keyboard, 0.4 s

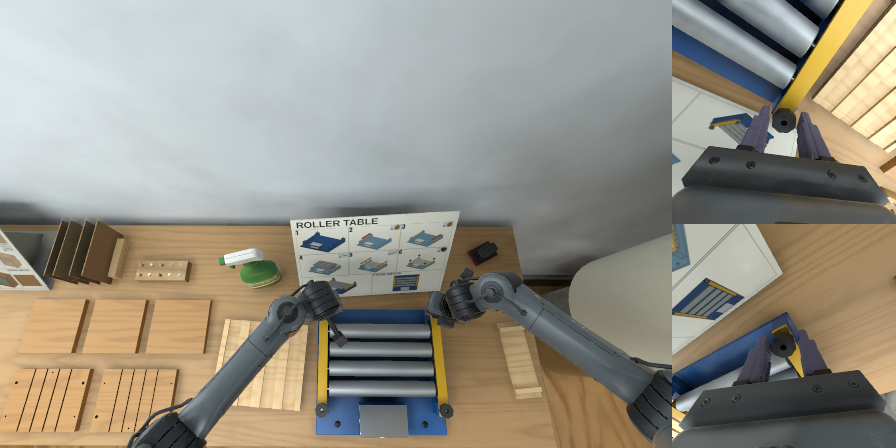R 277 921 101, 0 100 0, 95 0 -32, 40. L -34 919 101, 0 100 -1, -94 0 -34, 40. Base. Head 0 69. Camera 1010, 0 93 36, 100 0 0

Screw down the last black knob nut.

R> q4 x23 L> q4 x20
